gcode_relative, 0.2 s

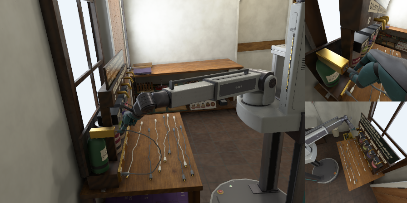R 803 244 301, 50 10 -86, 19 -98 0, 0, tips 19 38 121, 16 61 122, 7 32 71, -8 29 64, -17 31 57. Base. Camera 620 1231 798, 2 -94 -34, -100 1 -8

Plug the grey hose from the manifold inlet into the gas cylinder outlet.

G91 G1 X2.2 Y0.5 Z0.2
M100 (thumb) -0.7 1.6 -0.7
M100 (index) 0.1 -1.7 -1.1
